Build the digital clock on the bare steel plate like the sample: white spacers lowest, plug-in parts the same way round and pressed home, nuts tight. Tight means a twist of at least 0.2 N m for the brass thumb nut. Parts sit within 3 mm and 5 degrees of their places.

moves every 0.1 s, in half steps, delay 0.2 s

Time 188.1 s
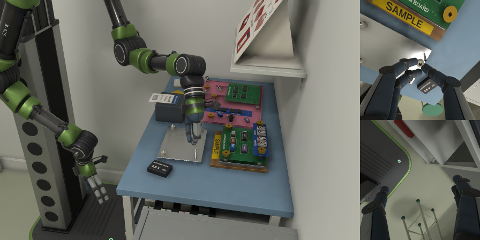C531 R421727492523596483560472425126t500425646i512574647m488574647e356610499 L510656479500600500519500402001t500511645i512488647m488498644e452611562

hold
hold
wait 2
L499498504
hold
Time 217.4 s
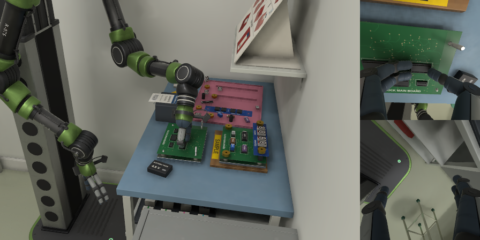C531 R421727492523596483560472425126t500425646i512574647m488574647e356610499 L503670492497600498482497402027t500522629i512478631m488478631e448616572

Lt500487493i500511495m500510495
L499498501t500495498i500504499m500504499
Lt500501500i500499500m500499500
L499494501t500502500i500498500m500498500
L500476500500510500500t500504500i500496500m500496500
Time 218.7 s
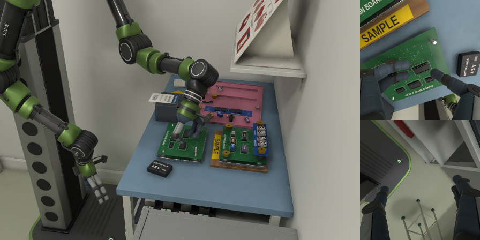C531 R421727492523596483560472425126t500425646i512574647m488574647e356610499 L509665489499600498417498444037t500528629i512473631m488473631e462605560

L523504489503622494500
L523500494503622492500
L523498500503622489500
L525494506500622486500
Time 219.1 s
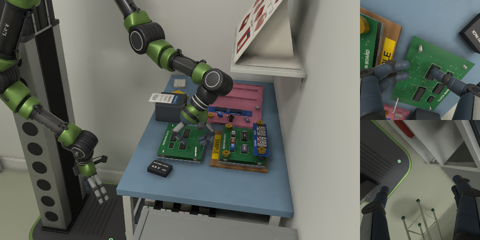C531 R421727492523596483560472425126t500425646i512574647m488574647e356610499 L513666487501600500400501503037t500528629i512473631m488473631e472588546

L530494513500622489500
L532494524500622494500
L535494535506622500500
L538498552510622504500
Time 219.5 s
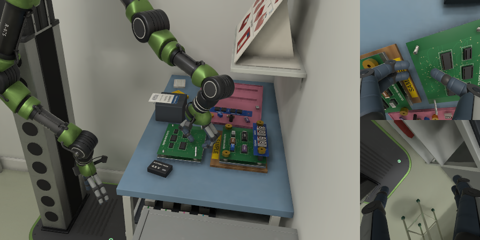C531 R421727492523596483560472425126t500425646i512574647m488574647e356610498 L518666488507600497427508567037t500528629i512473631m488473631e473580539

L542500568514622506500
L545496588510614504500
L544490603507604504500
L546484620503598503500
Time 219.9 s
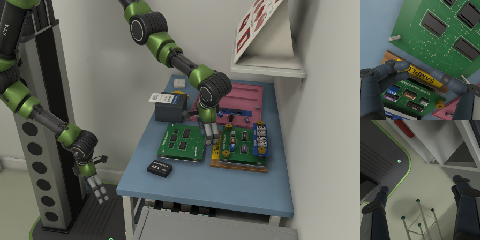C531 R421727492523596483560472425126t500425646i512574647m488574647e356610499 L526665498502600498497502600037t500528629i512473631m488473631e470588544

L552478634501600501500
L566484640500604500500
L579494636500606497500
L599516611501604493500
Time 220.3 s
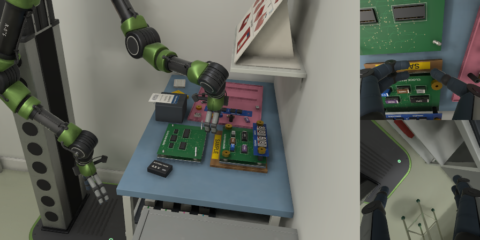C531 R421727492523596483560472425126t500425646i512574647m488574647e356610499 L533663516499600499546502589037t500528629i512473631m488473631e462606562

L619540577503596492500
L626546553503584492500
L619538546503572497500
L597520547500558500500
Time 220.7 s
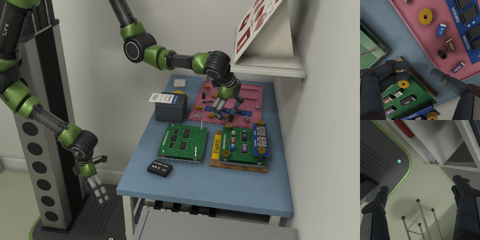C531 R421727492523596483560472425126t500425646i512574647m488574647e356610499 L553667534501600500590499543037t500528629i512473631m488473631e464609573

L569510550500544503500
L539504543499530501500
hold
hold
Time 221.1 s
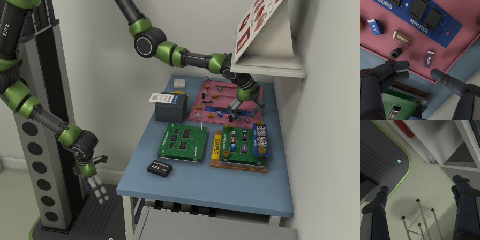C531 R421727492523596483560472425126t500425646i512574647m488574647e356610499 L567670542500600501599500517037t500528629i512473631m488473631e472606576

hold
hold
hold
hold
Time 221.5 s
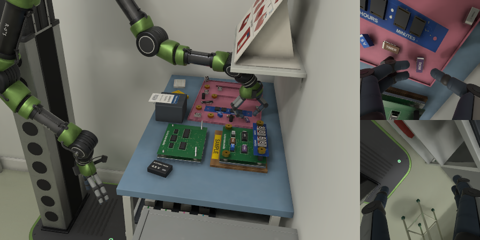C531 R421727492523596483560472425126t500425646i512574647m488574647e356610499 L568671544500600501599500512037t500528629i512473631m488473631e472606577

hold
L497498500
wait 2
Lt500492501i500509500m500509500
Lt500489501i500512500m500512500
Lt500496500i500502500m500502500
Lt500495497i500504498m500504498
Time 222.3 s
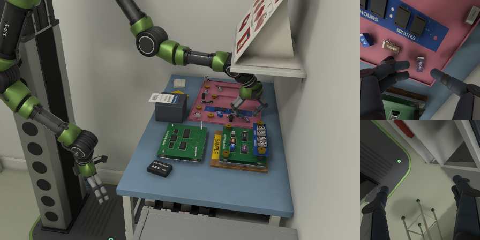C531 R421727492523596483560472425126t500425646i512574647m488574647e356610499 L568671544500600501599500512030t500524630i512477631m488477631e472606577

Lt500496500i500504500m500504500
Lt500494497i500505498m500506498
Lt500490494i500508496m500508496
Lt500501501i500500501m500500501
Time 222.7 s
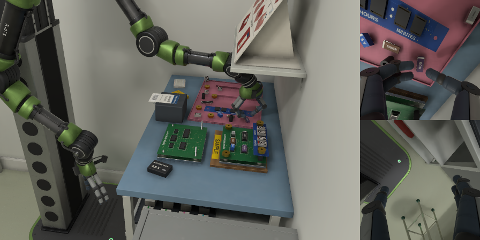C531 R421727492523596483560472425126t500425646i512574647m488574647e356610499 L568671544500600501599500512015t500516628i512484630m488484630e472606577

Lt500498500i500503500m500502500
Lt500504504i500498502m500498502
hold
Li500498501m500498501
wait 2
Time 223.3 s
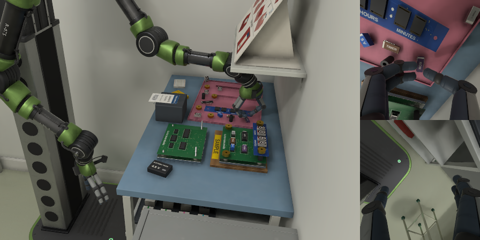C531 R421727492523596483560472425126t500425646i512574647m488574647e356610499 L568671544500600500599500512013t500516629i512485630m488485630e472606577

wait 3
L497514503499500501500
L497528503
L497528503
hold
hold
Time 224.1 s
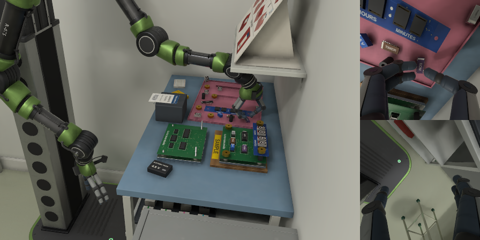C531 R421727492523596483560472425126t500425646i512574647m488574647e356610499 L568673544499600500599501512013t500516629i512485630m488485630e473606577

hold
Lt500496500i500504500m500504500
Lt500495500m500505500
Li500505500m500505500
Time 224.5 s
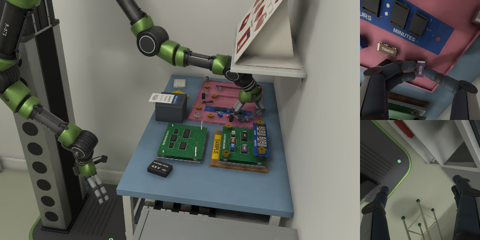C531 R421727492523596483560472425126t500425646i512574647m488574647e356610499 L568675544499600500599501512012t500515629i512486630m488486630e473605577

Lt500500499i500500501m500501500
Lt500498498i500502498m500502498
Lt500497498i500502498m500502498
Lt500496498i500503498m500503498
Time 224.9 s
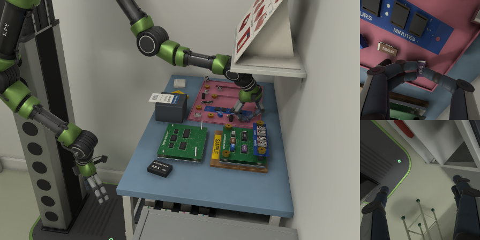C531 R421727492523596483560472425126t500425646i512574647m488574647e356610499 L568675544499600500599501512007t500512628i512488631m488488631e473605577

L499500501t500495498m500504498
Li500504498
Lt500494497m500505498
Li500505498
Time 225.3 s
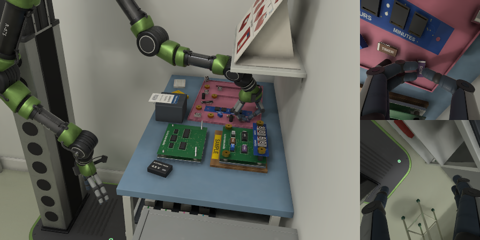C531 R421727492523596483560472425126t500425646i512574647m488574647e356610499 L568675544499600500599501512006t500512628i512488630m488488630e473605577

Lt500493496
Li500506497m500506497
L493490499499502499500
L482470490499504496500
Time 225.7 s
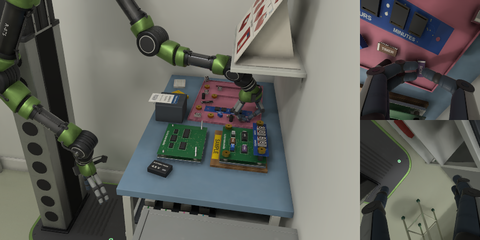C531 R421727492523596483560472425126t500425646i512574647m488574647e356610499 L568675544499600500599501512006t500512628i512488631m488488631e473605577

L458454472499510493500
L422444445499514493500
L393442426499518496500
L380438416500518500500
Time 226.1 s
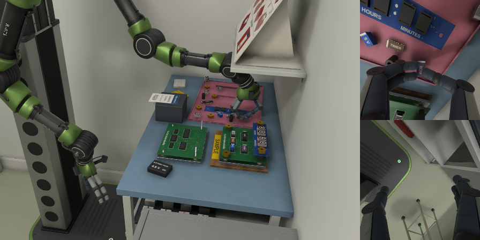C531 R421727492523596483560472425126t500425646i512574647m488574647e356610499 L562669540503600499600498508006t500512628i512488631m488488631e466610577

L379444415501516504500
L379462409501514507500
L376484404500514506500
L374504399501514504500
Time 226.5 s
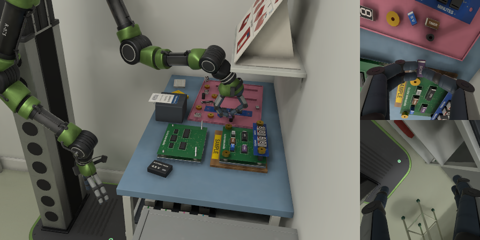C531 R421727492523596483560472425126t500425646i512574647m488574647e356610499 L539659523502600499600498497006t500512628i512488631m488488631e454615576

L376516398500514503500
L379522398501514501500
L384524404499512501500
L394524411499512501500
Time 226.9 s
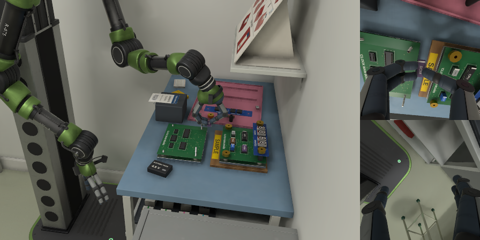C531 R421727492523596483560472425126t500425646i512574647m488574647e356610499 L521661508500600500599500490006t500512628i512488631m488488631e446617573

L411524425499510501500
L432522443
L455514463500504500500
hold
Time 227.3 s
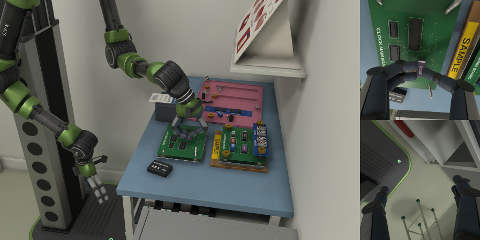C531 R421727492523596483560472425126t500425646i512574647m488574647e356610499 L504666493500600500599500484006t500512628i512488631m488488631e441617569

L492502494
hold
hold
L499498501
hold
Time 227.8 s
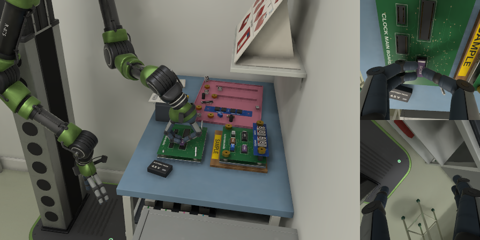C531 R421727492523596483560472425126t500425646i512574647m488574647e356610499 L503667491500600500599500483006t500512628i512488631m488488631e440617568

hold
hold
L500498503
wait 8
L499500501
L500504500
L500506500
L500506500
L500506503
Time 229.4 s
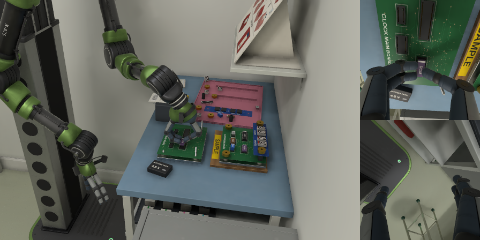C531 R421727492523596483560472425126t500425646i512574647m488574647e356610499 L503667491500600500599500483006t500512628i512488631m488488631e440617568

L500506503
L499506504
L499506501
L499504501
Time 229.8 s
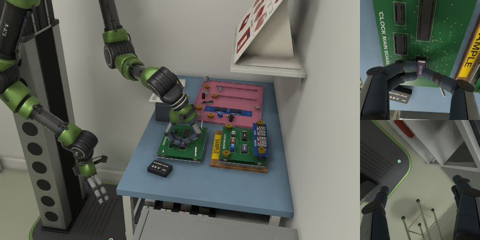C531 R421727492523596483560472425126t500425646i512574647m488574647e356610499 L503668491500600500599500483006t500512628i512488631m488488631e440617568

hold
hold
hold
hold
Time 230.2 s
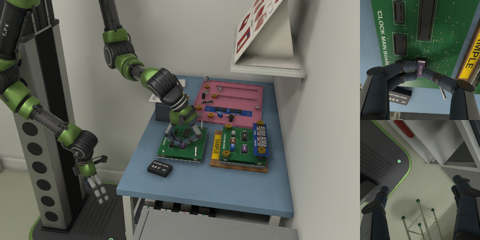C531 R421727492523596483560472425126t500425646i512574647m488574647e356610499 L503669491500600500599500483006t500512628i512488631m488488631e440617568

L499500501
L499502501
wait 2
L499504501
L499508501
L499512501
L499516501
L499520501
L499522501
hold
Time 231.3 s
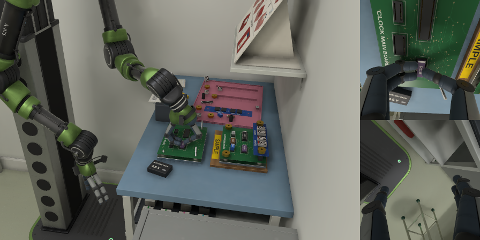C531 R421727492524596483560472425126t500425646i512574647m488574647e356610499 L503669491501600499599499483007t500512628i512488630m488488630e440617568

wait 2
L497526503501500504500
L497530503
L497534503
L497536503503500503500
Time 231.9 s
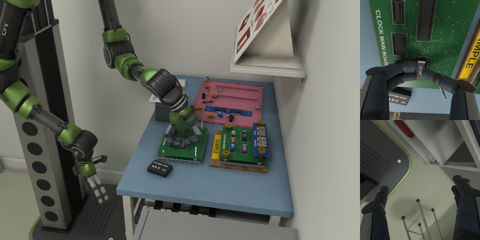C531 R421727492524596483560472425126t500425646i512574647m488574647e356610499 L503670491501600499599499483007t500512627i512488629m488488629e441616568

L497536503
hold
L497534503
hold
